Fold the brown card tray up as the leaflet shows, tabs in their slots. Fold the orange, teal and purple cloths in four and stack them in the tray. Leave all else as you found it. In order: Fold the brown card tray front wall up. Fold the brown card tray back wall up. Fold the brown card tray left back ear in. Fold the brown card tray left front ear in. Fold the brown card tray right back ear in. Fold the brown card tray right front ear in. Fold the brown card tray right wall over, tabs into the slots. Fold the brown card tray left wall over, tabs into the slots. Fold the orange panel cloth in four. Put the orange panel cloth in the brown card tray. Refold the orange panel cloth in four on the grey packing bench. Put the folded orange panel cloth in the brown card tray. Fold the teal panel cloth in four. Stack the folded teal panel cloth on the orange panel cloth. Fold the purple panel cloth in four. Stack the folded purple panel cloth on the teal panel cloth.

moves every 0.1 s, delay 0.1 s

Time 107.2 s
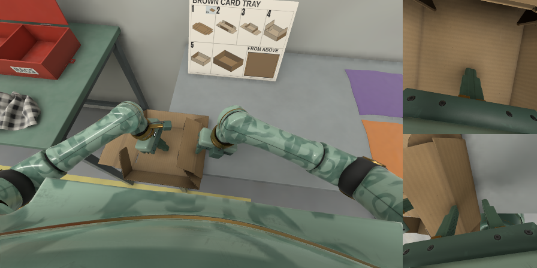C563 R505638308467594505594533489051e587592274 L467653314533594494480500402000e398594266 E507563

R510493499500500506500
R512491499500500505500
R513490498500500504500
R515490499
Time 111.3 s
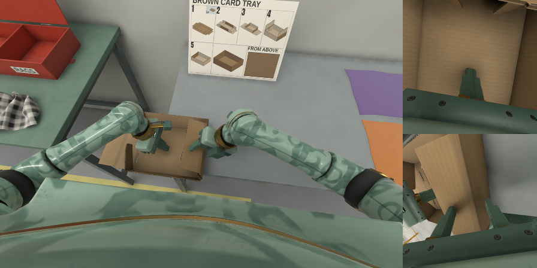C563 R500636308449586506585551490058e590595268 L468653314533594494480501402000e399594266 E507563

R502509500499500493500
R502510500498500491496
R500500501500500500500
hold
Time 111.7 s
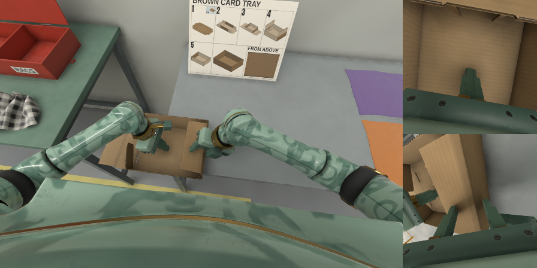C563 R499637308455589506588546489052e588594271 L468653314533594494480501402000e399594266 E507563

hold
hold
hold
hold
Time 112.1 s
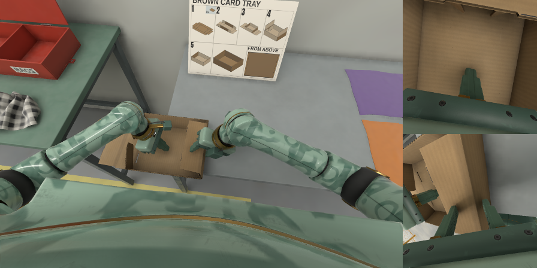C563 R499637308452587507587549490049e589595269 L467653314533594494480501402000e399594266 E507563

R503502500499500500504
R505503500
R507502499
R509502499
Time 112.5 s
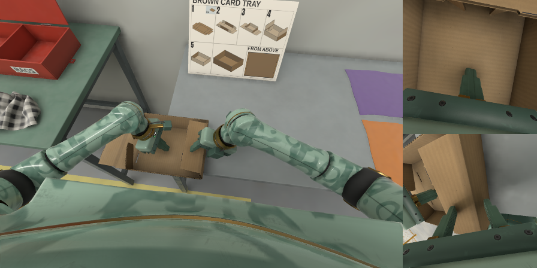C563 R500637308451587506586549490055e590595269 L468653314533594494480501402000e399594266 E507563

R510503499499499497500
R511503499499499496495
R510503499499500496500
R509503499499500497494
